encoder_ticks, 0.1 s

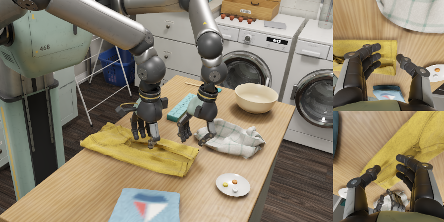R joints 122 0 -129 92 -46 34 25, 515 24 93, -7 5 -100, -93 36 8, 34, tips 0 -27 145, 23 25 147, 0 25 147, -23 25 147. L joints 105 27 -116 81 -71 25 -24, 588 167 62, -10 -12 -99, 97 20 -13, 34, tips 0 27 145, 23 -25 147, 0 -25 147, -23 -25 147. Torso joints 742. Base. Camera 1120 -639 708, -55 67 -50, 75 65 6
3436,2048,579,3100,1520,2432,2334,34,0,-27,145,23,25,147,0,25,147,-23,25,147,3242,2355,733,2968,1236,2328,1777,34,0,27,145,23,-25,147,0,-25,147,-23,-25,147,742,0,0,2048

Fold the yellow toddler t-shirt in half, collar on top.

3424,2034,563,3049,1525,2461,2235,34,0,-26,145,23,25,147,0,25,147,-23,24,147,3242,2363,733,2974,1246,2331,1845,34,0,26,145,23,-25,147,0,-24,147,-23,-24,147,742,0,0,2048
